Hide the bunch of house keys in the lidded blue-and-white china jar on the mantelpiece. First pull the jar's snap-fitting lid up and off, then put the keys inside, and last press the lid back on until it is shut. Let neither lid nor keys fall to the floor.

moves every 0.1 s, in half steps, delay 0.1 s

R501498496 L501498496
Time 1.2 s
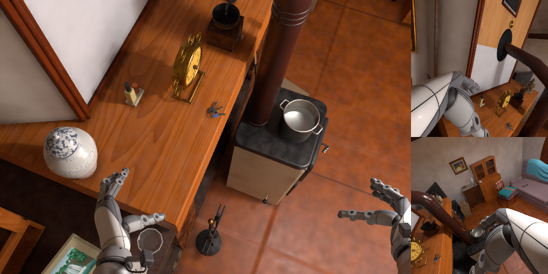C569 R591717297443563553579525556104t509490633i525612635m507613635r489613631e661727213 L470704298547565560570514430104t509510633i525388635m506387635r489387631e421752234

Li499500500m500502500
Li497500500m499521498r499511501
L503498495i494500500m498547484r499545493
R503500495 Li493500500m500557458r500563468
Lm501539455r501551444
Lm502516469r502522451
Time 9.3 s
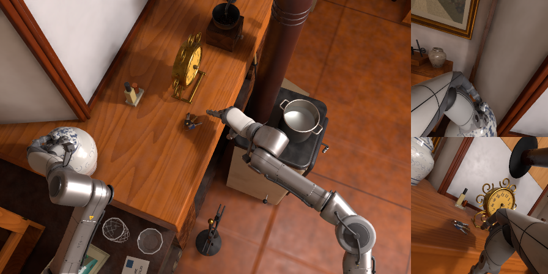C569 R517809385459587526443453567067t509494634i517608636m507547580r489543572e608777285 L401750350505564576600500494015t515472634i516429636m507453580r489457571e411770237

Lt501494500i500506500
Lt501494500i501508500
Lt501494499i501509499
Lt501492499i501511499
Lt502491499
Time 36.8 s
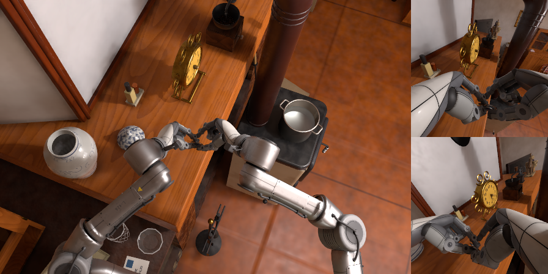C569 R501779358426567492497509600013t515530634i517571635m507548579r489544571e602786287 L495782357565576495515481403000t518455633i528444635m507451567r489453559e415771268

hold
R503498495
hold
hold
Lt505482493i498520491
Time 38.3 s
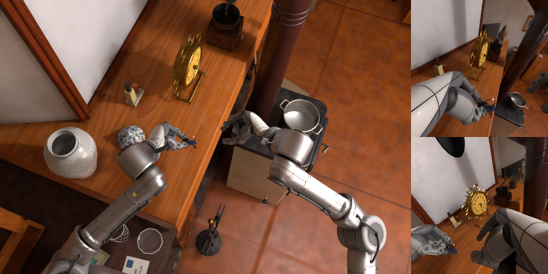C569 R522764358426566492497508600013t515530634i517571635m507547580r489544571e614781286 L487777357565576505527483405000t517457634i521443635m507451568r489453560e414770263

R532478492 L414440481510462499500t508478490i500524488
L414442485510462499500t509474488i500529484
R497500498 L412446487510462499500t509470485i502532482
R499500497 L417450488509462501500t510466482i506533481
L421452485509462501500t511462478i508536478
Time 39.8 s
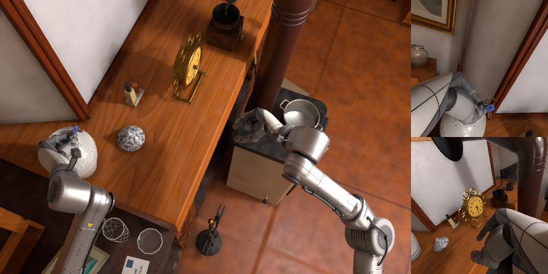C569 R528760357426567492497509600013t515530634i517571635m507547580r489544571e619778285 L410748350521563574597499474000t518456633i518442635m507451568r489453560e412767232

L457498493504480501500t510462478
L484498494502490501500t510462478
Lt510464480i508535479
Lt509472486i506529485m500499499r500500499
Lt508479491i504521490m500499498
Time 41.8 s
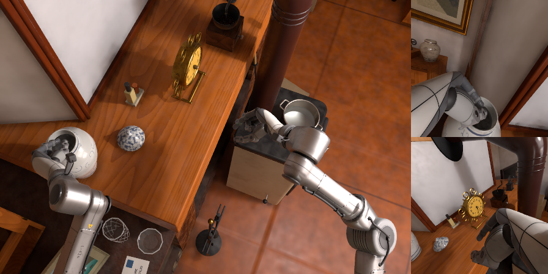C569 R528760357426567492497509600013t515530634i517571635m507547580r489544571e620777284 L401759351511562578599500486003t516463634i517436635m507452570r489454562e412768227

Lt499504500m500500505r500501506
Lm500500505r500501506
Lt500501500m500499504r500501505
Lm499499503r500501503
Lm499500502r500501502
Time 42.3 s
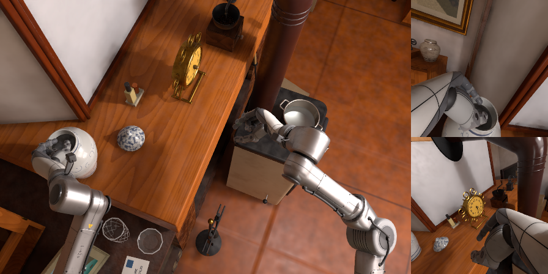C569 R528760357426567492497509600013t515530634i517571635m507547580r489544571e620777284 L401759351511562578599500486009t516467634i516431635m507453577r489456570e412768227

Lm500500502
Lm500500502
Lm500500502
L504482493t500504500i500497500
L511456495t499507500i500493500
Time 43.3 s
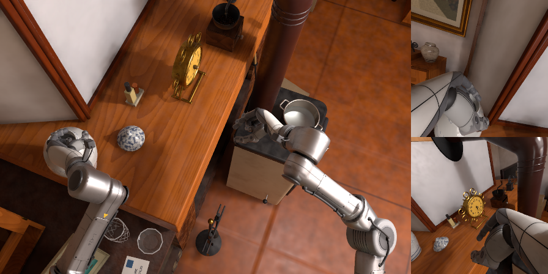C569 R528760357426567492497509600013t515530634i517571635m507547580r489544571e620777284 L416753357509563577599500489023t514477634i517422635m507453580r489457571e413765238

L590508541498494499500
L587518539498494499500
L580536535497496501500
L564558526499496502500
L543578515500498500500
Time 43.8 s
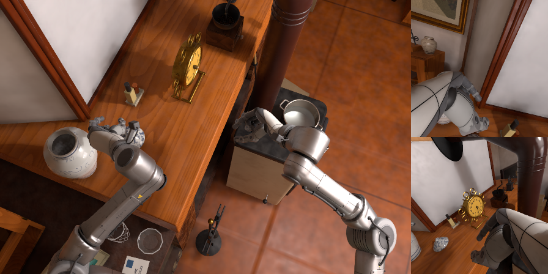C569 R528760357426567492497509600013t515530634i517571635m507547580r489544571e620777284 L438760368505564576600500494024t514477634i517421635m507453580r489457571e415769262

L521590502
L504594491
L496586488
L497574491
L497558493
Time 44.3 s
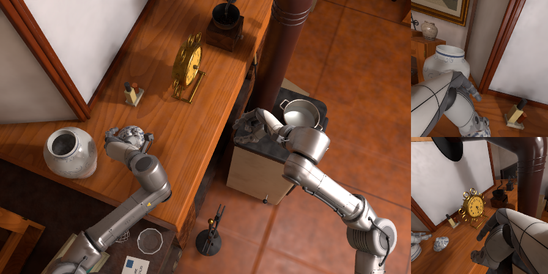C569 R528760357426567492497509600013t515530634i517571635m507547580r489544571e620777284 L442786369504564577600500494024t514477634i517421635m507453580r489457571e415766257

L499544494
L501526496
L501508496
L500500493
hold
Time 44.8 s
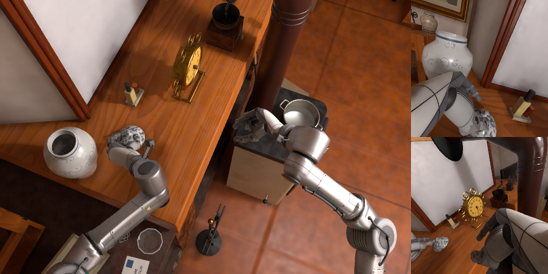C569 R528760357426567492497509600013t515530634i517571635m507547580r489544571e620777284 L441793368504564577600500494024t514477634i517421635m507453580r489457571e415765255

hold
L500520507
L497540515t500498500i499501500
L498536518t501495500i500505500
L500522514i500504499
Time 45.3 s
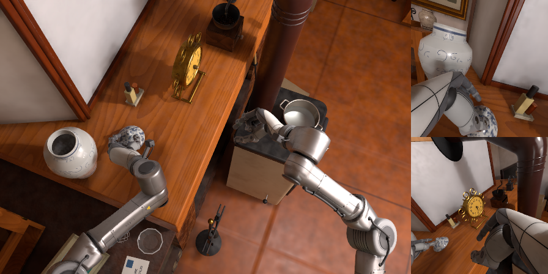C569 R528760357426567492497509600013t515530634i517571635m507547580r489544571e620777284 L441799371504564576600500494022t514476634i516422635m507453580r489457571e415766257

L501516510t501483496i502516496m500500498r500499498
L503512507t500499500i500501500m500501500r500499500
L503506502t500492498i500508499m500500499r500500499
Lt500495499m500500496r500500497
Lt499505501i499496501m500500501r500501501
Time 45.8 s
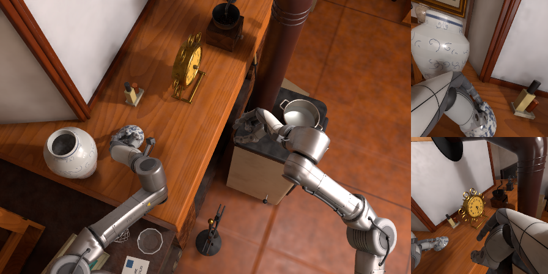C569 R528760357426567492497509600013t515530634i517571635m507547580r489544571e620777284 L440803374504564576600500494007t516466633i517432634m507453579r489456570e415767260

Lt499501500i500500501m500500502
Lt500491498i501510498m500499500r500500499
Lt502480494i503520493m500500496r500500497
L502498497t502475491i504525490r500500497
Lt502477492i504523491m500500497r500500497
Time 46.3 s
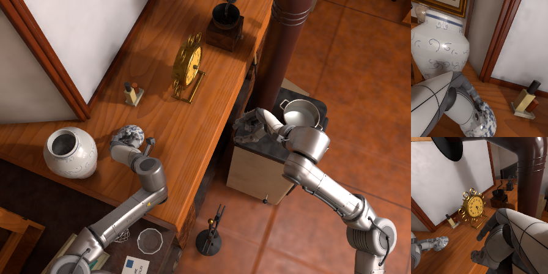C569 R528760357426567492497509600013t515530634i517571635m507547580r489544571e620777284 L441802374504564577600500494005t516464633i517434634m507453576r489457568e415767261

Lt501482494i503518493m500500497r500500497
Lt501483494i503516494m500500497r500500497
Lt501480493i503520492m500500497r500499497
Lt502476491i504524490m500500497r500499497
Lt503470487i506529486m500500497r500499497
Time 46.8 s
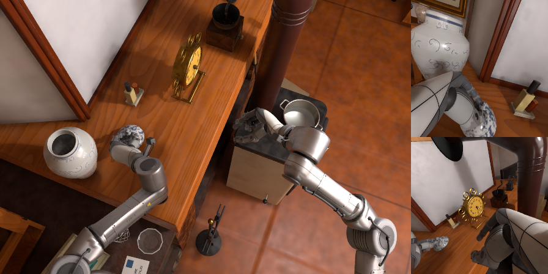C569 R528760357426567492497509600013t515530634i517571635m507547580r489544571e620777284 L441802374504564577600500494004t516464633i517434634m507453571r489456563e415767261

L502490497t504467485i507533484m500500497r500499498
L502480497t504463482i507536481m500499498r500499499
L501464498t504466484i507533483m500499498r500498499
L501456496t502472488i505528488m500499498r500499498
L502466494t501480493i503521493m500499498r500499498
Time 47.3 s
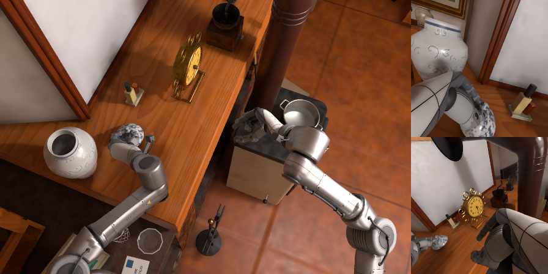C569 R528760357426567492497509600013t515530634i517571635m507547580r489544571e620777284 L441798374504564576600500494004t516463633i517435634m507452568r489454561e415767261

Lt501479492i503521492r500499499
Lt502475490i505525489
Lt503470487i506529486m500500501r500500501
Lt503467485i506533484
Lt504463482i507536481
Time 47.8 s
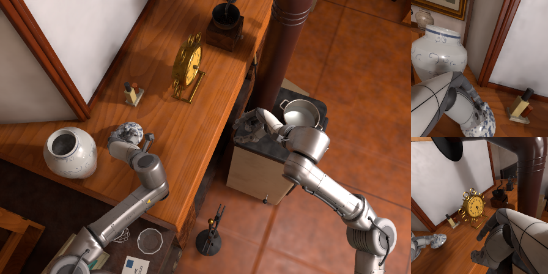C569 R528760357426567492497509600013t515530634i517571635m507547580r489544571e620777284 L441795374504564576600500494004t516463633i517435635m507451567r489453560e415767261

L500482493t505461480i508537479
L498458492t504460480i507539478
L496430492t505460480
L496406492t505460480
L494392491t505461480i508540478
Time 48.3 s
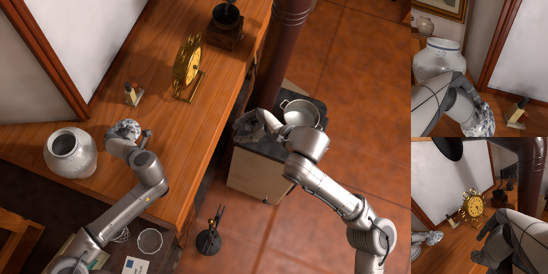C569 R528760357426567492497509600013t515530634i517571635m507547580r489544571e620777284 L440785373504564576600500494003t517462633i517434635m507451567r489453560e415767260

L494388491t504461480
L489388491t504461480
L485390487t504461480
L472398477t504461480
L454410464t504461480
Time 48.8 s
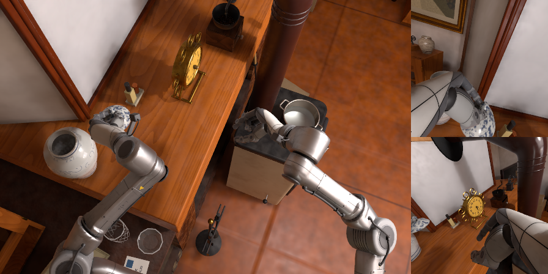C569 R528760357426567492497509600013t515530634i517571635m507547580r489544571e620777284 L436755371505565576600500494003t517462633i517434635m507451567r489453560e416770269

L435428454t504461480e494494477
L420450444t504461480e487486441
L413470436t504461480e484482412
L409484434t504461480e487484405
L416496441t504461480
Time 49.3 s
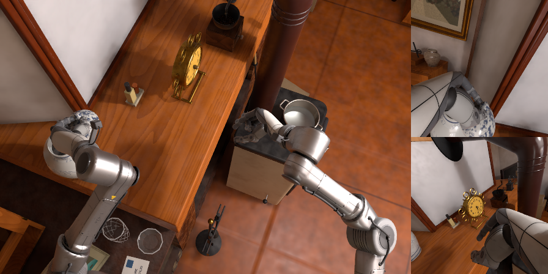C569 R528760357426567492497509600013t515530634i517571635m507547580r489544571e620777284 L416741358505564576600500494003t517462633i517434635m507451567r489453560e414768258

L427508451t504461480
L450518464t504461480
L479526481t504461480
L497520493t504461480
L504508498t504461480
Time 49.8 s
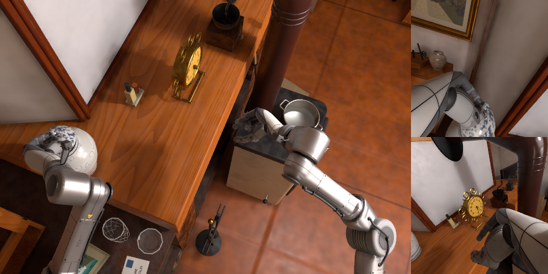C569 R528760357426567492497509600013t515530634i517571635m507547580r489544571e620778284 L402746350505564577600500494003t517462633i517434635m507451567r489453560e412768238

Lt504461480
Lt504461480
Lt504461480
Lt504461480
L502498494t504461480
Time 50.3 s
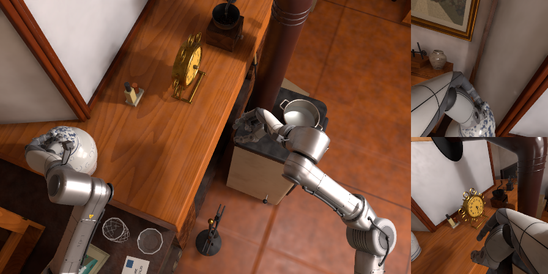C569 R528760357426567492497509600013t515530634i517571635m507547580r489544571e620777284 L402747350504564576600500494003t517462633i517434635m507451567r489453560e412768238

L503502492509500501500t504461480
L504504491516500501500t503461480
L504506491513500499500t503461480
L503506492t503461480
L502506497t503461480
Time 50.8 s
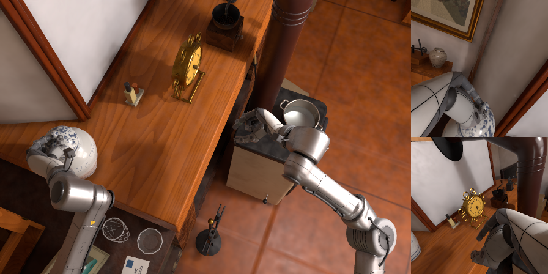C569 R528760357426567492497509600013t515530634i517571635m507547580r489544571e620777284 L402748349504558581600501495003t517462633i517434635m507451567r489453560e411769233

L502508497t503461480
L502506497t503461480
L501506496t503461480
L501508496t503461480
L502510497t503461480
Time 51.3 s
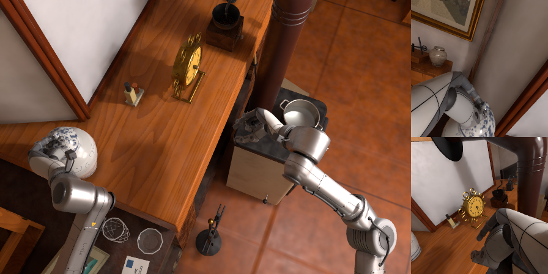C569 R528760357426567492497509600013t515530634i517571635m507547580r489544571e620777284 L402750349504558582600501495003t517462633i517434635m507451567r489453560e411769231

L501510498t504461480
Lt504461480
Lt503461480
Lt503462480
Lt503462480
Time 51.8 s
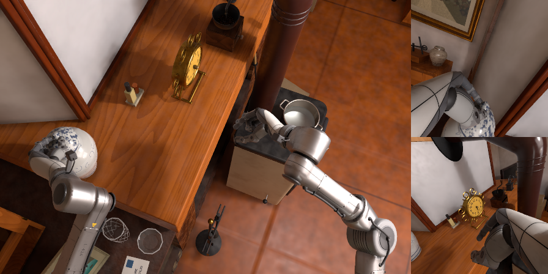C569 R528760357426567492497509600013t515530634i517571635m507547580r489544571e619777284 L402750349504557582600501495003t517461633i517434635m507451567r489453560e411770231

L499504497t503462480
L501500496t502470486i505532485
L501498496t500489497i501512497
Lt500501500i500499500
hold
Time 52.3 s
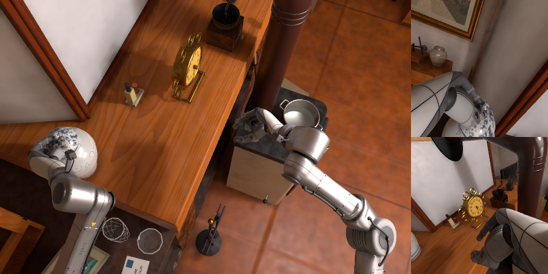C569 R528760357426567492497509600013t515530634i517571635m507547580r489544571e619777284 L402750349504558581600500495005t516463634i517433636m507451567r489453560e411769231

Li500499499
Lt500500499i500499500
Lt500502500i500497500
Lt499508500i500493500m500502503r500501503
Lt498513500i500491500m500501506r500503506
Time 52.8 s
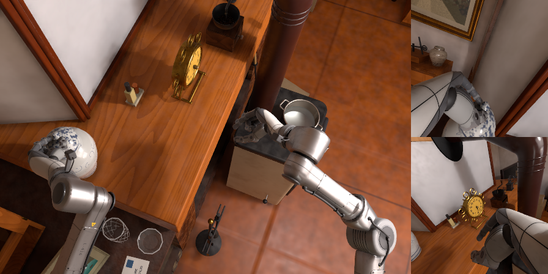C569 R528760357426567492497509600013t515530634i517571635m507547580r489544571e619777284 L402750349504558581600500495010t516466633i517428635m507452568r489454561e411769231

Lt498511500i499494500m500500507r500503507
Lt499505501i499498500m500500507r500502507
Lt500500501m499500506r500500505
L503496495i500501500m499501505
L502486487m500500502
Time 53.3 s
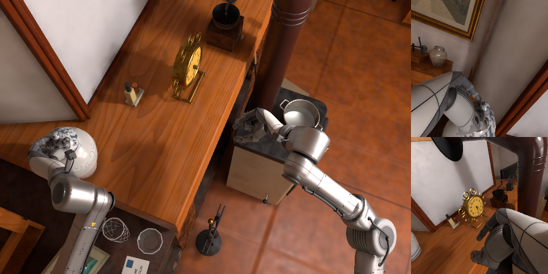C569 R528760357426567492497509600013t515530634i517571635m507547580r489544571e619777284 L402750349504558581600500495022t514476634i516423635m507453578r489457570e411769231

L501476477t500502500i500499500m500500501r500500501
L505466467t499505500i500495500m500500501
L510458461t499508500i500492500e494510513
L520450453t499507500i500493500e490516525
L526444447
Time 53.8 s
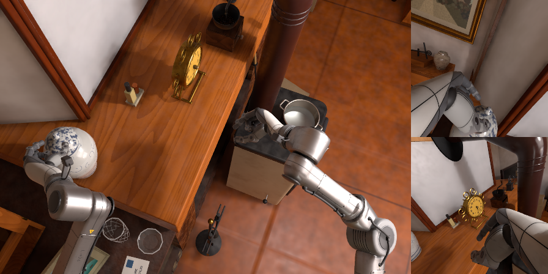C569 R528760357426567492497509600013t515530634i517571635m507547580r489544571e620777284 L404741341504558581600500495032t513483634i516415635m507453580r489456571e411771232

L530440445
L528442447
L519462465
hold
hold
